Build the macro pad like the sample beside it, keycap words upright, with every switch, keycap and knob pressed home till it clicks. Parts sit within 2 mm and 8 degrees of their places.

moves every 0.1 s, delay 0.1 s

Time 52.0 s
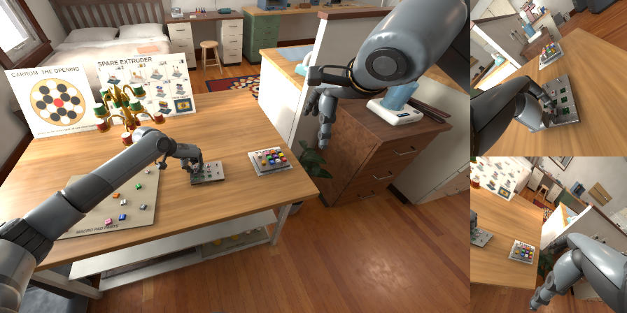C546 R544564337501600500506500600096t517487622i529606623m506607625r482607621e615551273 L459640369506600502414506449001t516467623i524443625m506456572r487460564e396591278

hold
hold
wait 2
L499501500
L499501501
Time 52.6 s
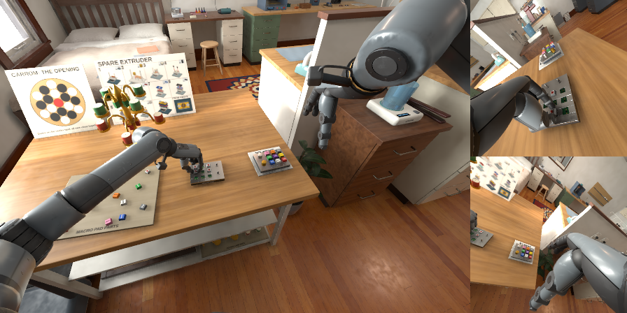C546 R544564337501600500506500600096t517487622i529606624m506607625r482607621e615551273 L459640369506600502414506449001t516467623i524443625m506456572r487460564e396591278

hold
hold
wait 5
Lt500499500i500502499
L500500500t499500500i500501500
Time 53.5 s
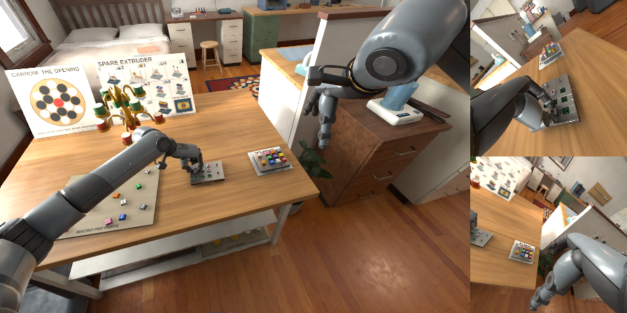C546 R544564337501600500506500600096t517487622i529606623m506607625r482607621e615551274 L459640369506600502414506449001t517467623i524442625m506456572r487460564e396591278

Lt500501500i500499500
Lt500502500i500498500
L499497500t500503500i500497500
L499494500t500504500i500497500
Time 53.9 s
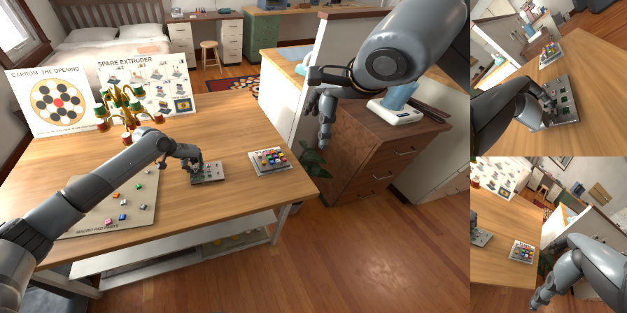C546 R544564337501600500506500600096t517487622i529606623m506607625r482607621e615551273 L459640369506600502414506449003t516468623i525441625m506456572r487460564e396591278

L497491499t500504500i500495500m500500501r500500501
L494491498499500501500t500501500m500500502r500500502
L490495496498500502500m500500503r500500502
L489498496r500500502
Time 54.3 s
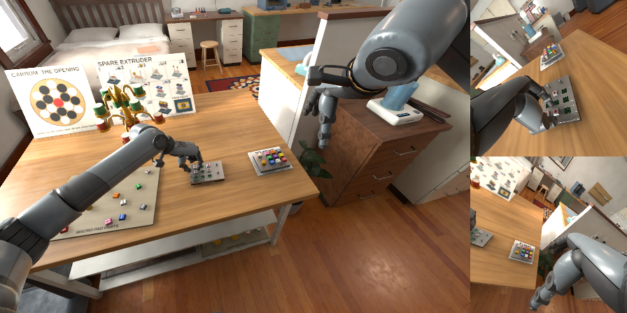C546 R544564337501600500506500600096t517487622i529606623m506607625r482607621e615551273 L457636368505600501414504449009t516471623i525436625m506456573r487460565e395589277

L493505497499500501500
L498509499
L500511500
L500513499
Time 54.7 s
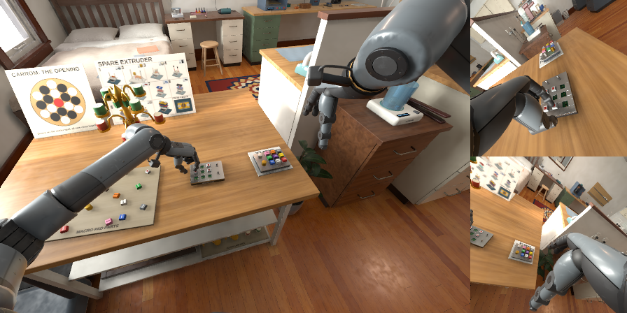C546 R544564337501600500506500600096t517487622i529606623m506607625r482607621e615551274 L455637368504600500414503449008t516471623i525436625m506456575r487460566e394589277

L499513499
hold
Li500496501
hold
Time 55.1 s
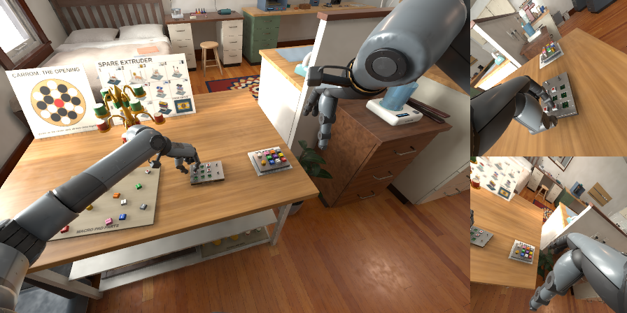C546 R544564337501600500506500600096t517487622i529606623m506607625r482607621e615551274 L455638369505600501414505449008t516471623i525438624m506456575r487460567e394590277

Li500495501
hold
Li500494502
hold
L497511498i501493502
L498505499
L498499499i501493502
L499493499
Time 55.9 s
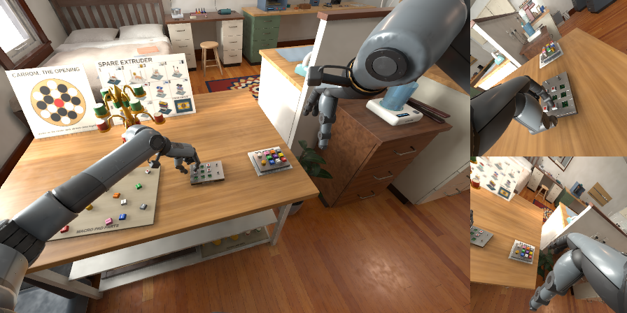C546 R544564337501600500506500600096t517487622i529606624m506607625r482607621e615551274 L455638368504600500414504449009t516471623i525435625m506456575r487460567e394589277

L499486500i500498501
L495481500500497500500i500504499
L489480500500492500500
L480484501500487500500i500503499
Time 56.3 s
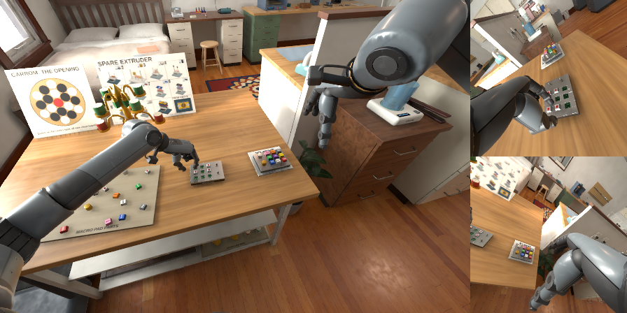C546 R544564337501600500506500600096t517487622i529606624m506607625r482607621e615550274 L453631367504600499416503446010t516471623i525434625m506456575r487460567e391586275

L473489502500484500500
L470493502501483500500i500501500
L470497501501482500500e487493484
L471500501500482500500
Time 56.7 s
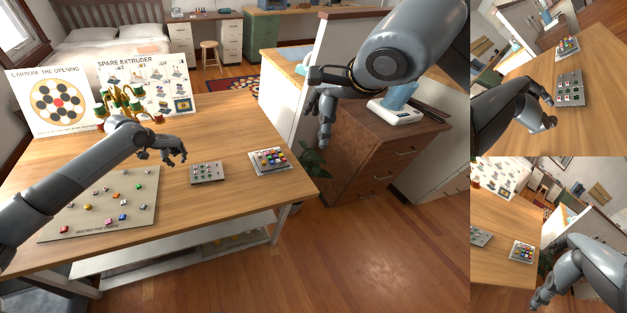C546 R544564337501600500506500600096t517487622i529606624m506607625r482607621e615551273 L441627368504600501431504427009t516471623i525435625m506456575r487460567e386584268

L471500502500483500500
L471502502501483500500
L471504502501482501500
L471505501500482501500
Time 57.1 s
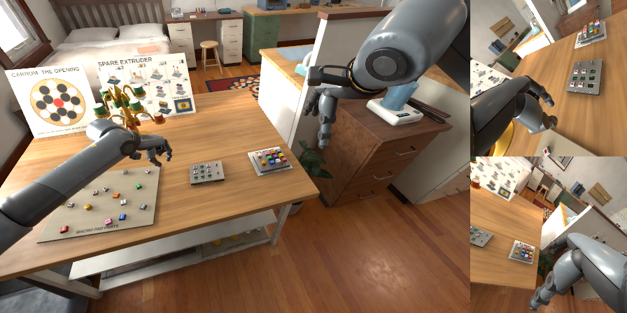C546 R544564337501600500506500600096t517487622i529606623m506607625r482607621e615551273 L428627369504600503453504412009t516471623i525436625m506456575r487460567e382583262

L471506501500482500500
L471509501501482500500
L472512501501483501500
L477515501500486501500
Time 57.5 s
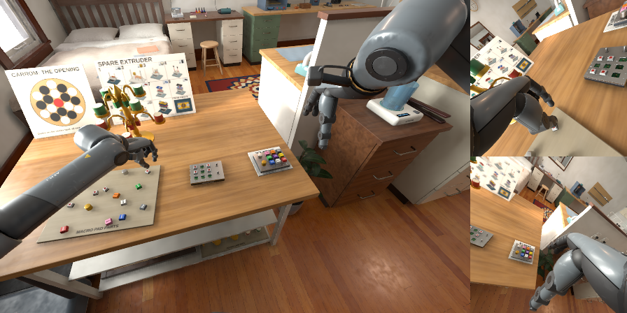C546 R544564337501600500506500600096t517487622i529606624m506607625r482607621e615551273 L416631370503600504479505402009t516471623i525436625m506456575r487460567e382585257

L483517501500489501500
L491516500
L498512500
L500506500
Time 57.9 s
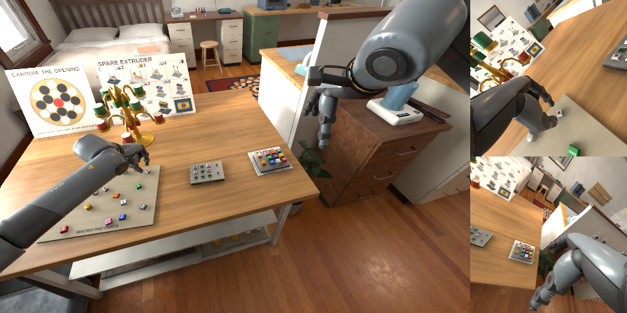C546 R544564337501600500506500600096t517487622i529606623m506607625r482607621e615551273 L409637370502600504492504400009t516471623i525436625m506456575r487460567e383588256

hold
hold
hold
hold
L503504501
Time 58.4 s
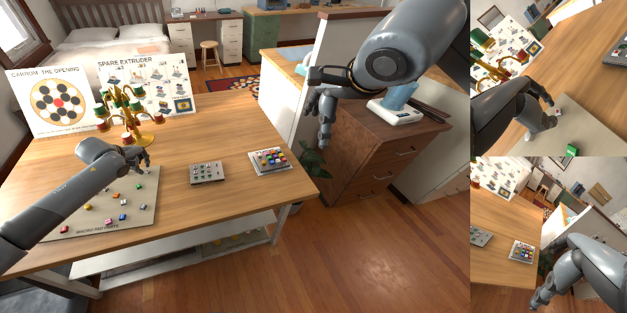C546 R544564337501600500506500600096t517487622i529606623m506607625r482607621e615551273 L409638370502600504491505400009t516471623i525436625m506456575r487460567e383589256

L505508502500501499500
L504509501
L501508500
L500506500
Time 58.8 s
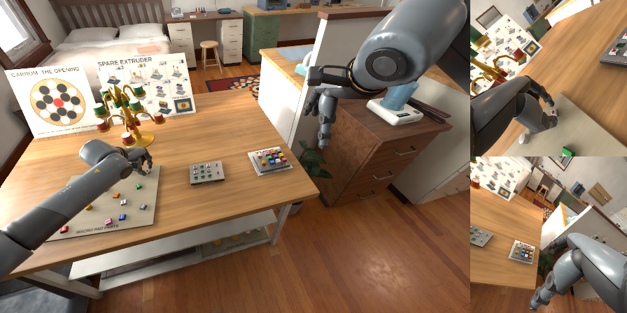C546 R544564337501600500506500600096t517487622i529606623m506607625r482607621e615551273 L411642370502600504490505401009t516471623i525436625m506456575r487460567e385590257

hold
Lt501500500
Lt501501500
Lt501498500i500503500
L500499500t500496500i499505500
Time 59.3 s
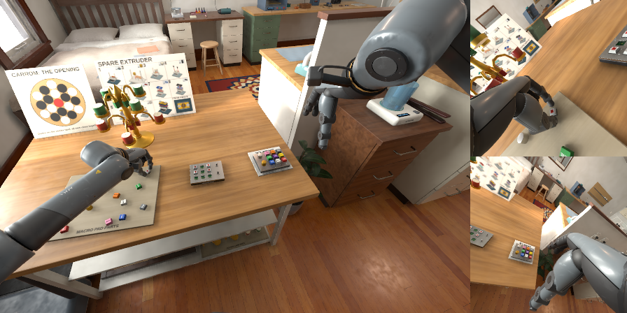C546 R544564337501600500506500600096t517487622i529606623m506607625r482607621e615551273 L411642371502600504490505401008t516471623i525436625m506456575r487460567e385591257

L500498500
Lt500496500i499505500
Lt500496500i499505500
Lt500496500i499506500
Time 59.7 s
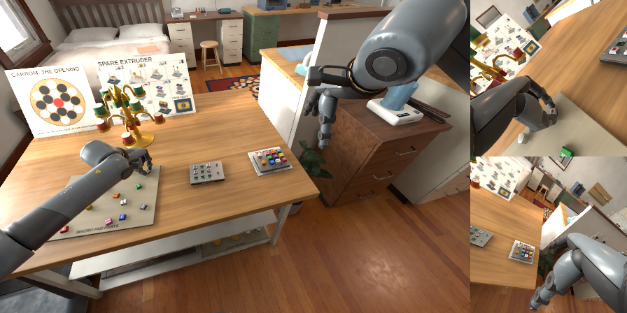C546 R544564337501600500506500600096t517487622i529606624m506607625r482607621e615551273 L411642371503600504491505401001t516467624i524442625m506456575r487460567e385590257

Lt501499500i500502499m500500499r500500499
Lt501499499m500500498
L500500500r500500498
L500497500m500500498
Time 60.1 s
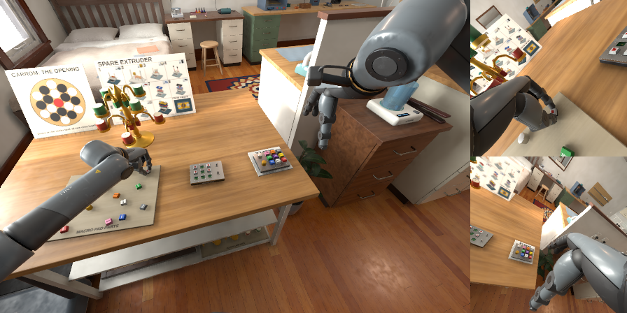C546 R544564337501600500506500600096t517487622i529606623m506607625r482607621e615551273 L411642371502600504491505401002t517467623i524442625m506456573r487460565e385590257

L501492500500501500500
L505486499500503500500
L512482499500505500500
L523482498500510500500
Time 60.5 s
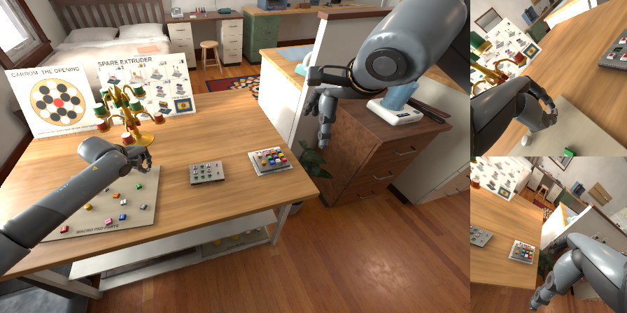C546 R544564337501600500506500600096t517487622i529606624m506607625r482607621e615551273 L414636370503600504486505401002t517467623i524442625m506456572r487460564e384588257

L533484498500515500500
L539486498500517500500
L541489497500518500500
L542492496500518500500
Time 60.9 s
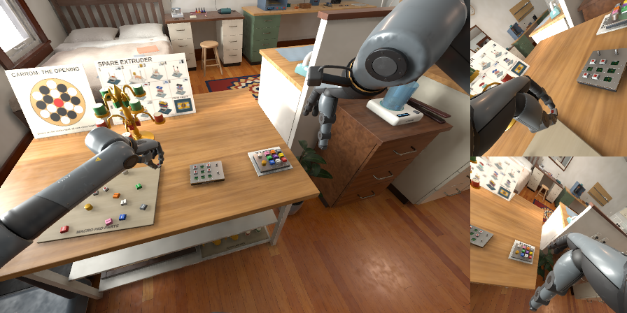C546 R544564337501600500506500600096t517487622i529606624m506607625r482607621e615551273 L430630369503600504462505407002t517467623i524442625m506456572r487460564e384586262

L542494497500518499500
L542496497500518499500
L542497497500518500500
L542498497500518500500
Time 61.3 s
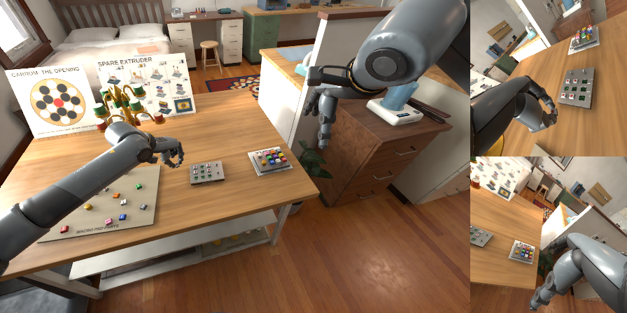C546 R544564337501600500506500600096t517487622i529606623m506607625r482607621e615551273 L448629368504600503439505421002t517467623i524442625m506456572r487460564e388587269

L542500497500519499500
L542502496500519499500
L540504496500517499500
L534508497500514500500
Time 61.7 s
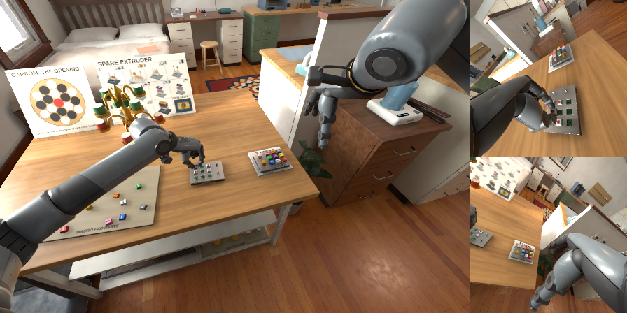C546 R544564337501600500506500600096t517487622i529606624m506607625r482607621e615551273 L466629366505600502419505441002t517467623i524442625m506456572r487460564e395588278

L525512498500511500500
L514512499500506500500
L504511499
L500506499
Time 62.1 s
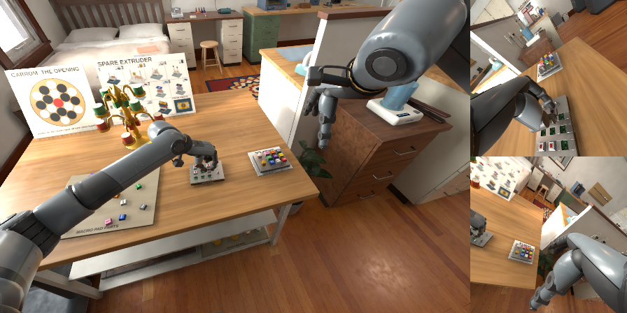C546 R544564337501600500506500600096t517487622i529606623m506607625r482607621e615551273 L473634366505600501414505450002t517467623i524442625m506456572r487460564e399590281

L499502500
hold
L500500500
hold
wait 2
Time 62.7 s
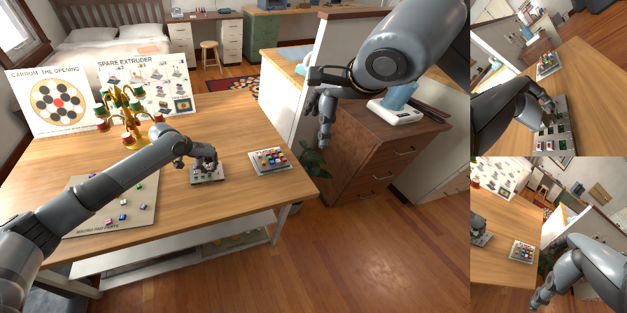C546 R544564337501600500506500600096t517487622i529606624m506607625r482607621e615551273 L473635366505600501414505450002t517467623i524442625m506456572r487460564e399590281

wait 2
L499506498
L499511495500500501500
L500510497
L501506500
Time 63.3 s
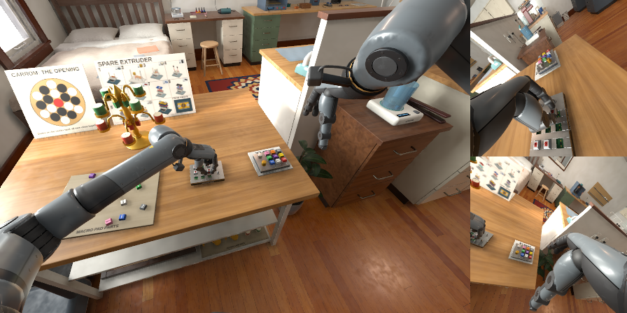C546 R544564337501600500506500600096t517487622i529606623m506607625r482607621e615551273 L473638364504600501414504450002t517467623i524442625m506456572r487460564e399592280

L501504502
L501503502
L500502500
hold
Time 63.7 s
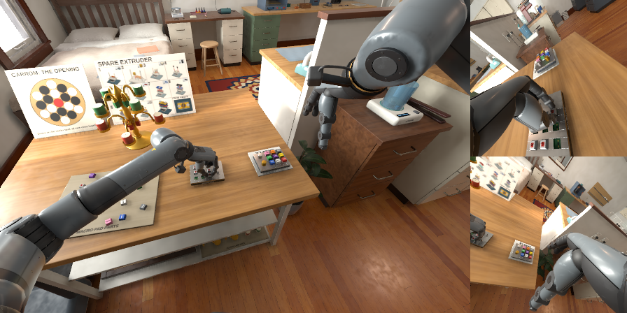C546 R544564337501600500506500600096t517487622i529606623m506607625r482607621e615551273 L473640365504600501414504450002t517467623i524442625m506456572r487460564e400592280

hold
hold
hold
hold
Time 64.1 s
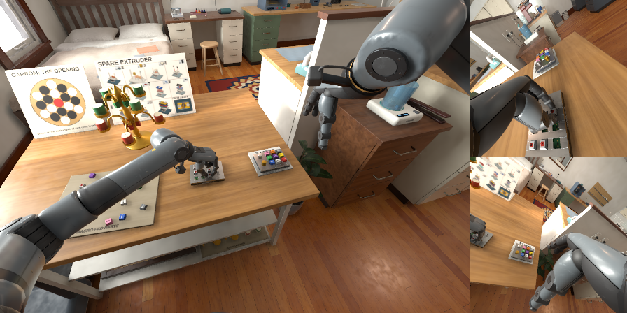C546 R544564337501600500506500600096t517487622i529606624m506607625r482607621e615551273 L473640365504600501414504449001t517467623i524442625m506456572r487460564e400592280

hold
Lt500499500i500501500
L500500500t500501500i500501500
Li500499500
L500499500t500502500i500498500
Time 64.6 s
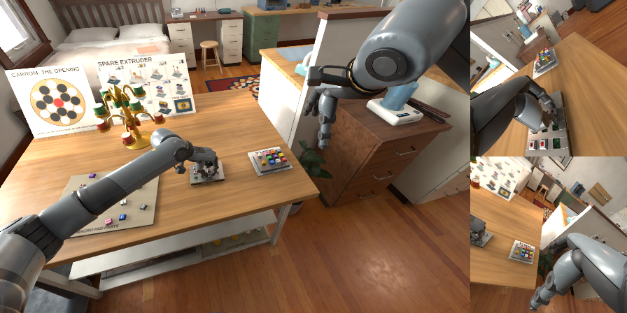C546 R544564337501600500506500600096t517487622i529606623m506607625r482607621e615551273 L473640365504600501414504449002t517468623i525441625m506456572r487460564e400592280

L500496500t500503500i500497500
L499493500t500504500i500495500
L497492499t500502500m500500502r500500501
L494492498r500500502
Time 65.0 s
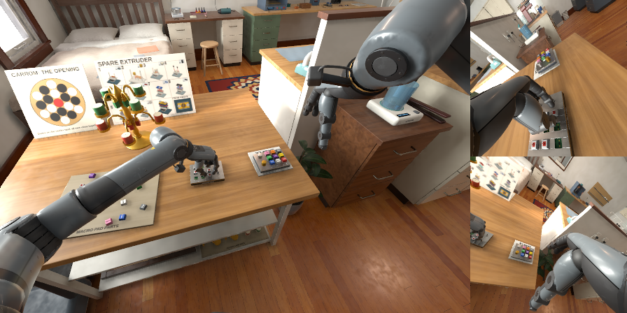C546 R544564337501600500506500600096t517487622i529606624m506607625r482607621e615551273 L473637365504600501414504449008t517471623i525437625m506456572r487460565e399591280

L490495497498500500500m500500502
L488499497
L492505498499500500500m500500501
L497509499
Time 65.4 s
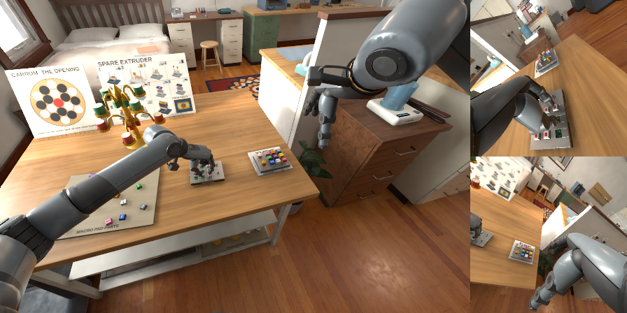C546 R544564337501600500506500600096t517487622i529606623m506607625r482607621e615551273 L469637364504600500414503449009t516471623i525436625m506456574r487460566e397590279

L500510500
L500513499i500499500
L499513499
Li500497501
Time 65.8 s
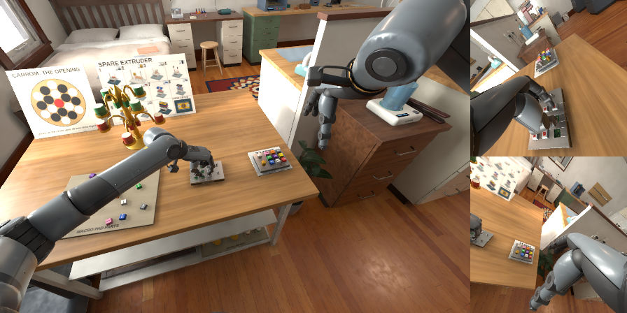C546 R544564337501600500506500600096t517487622i529606624m506607625r482607621e615551274 L469638365505600501414505449007t516471623i525439624m506456575r487460566e397591279

Li500496501
Li500495502
Li500494502
hold
Li500493502
hold
L498511499i500492502
L498505499
L498499499i500492503
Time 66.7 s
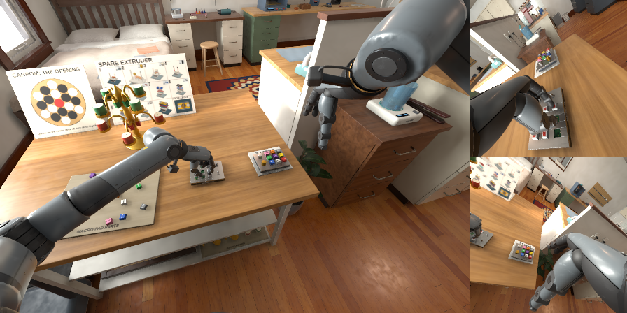C546 R544564337501600500506500600096t517487622i529606623m506607625r482607621e615551274 L469638365505600501414505449008t516471623i525437624m506456575r487460566e397591279

L499493500
L499487500i500497501
L491482497500497500500i499504499
L480482493500492500500i499505498
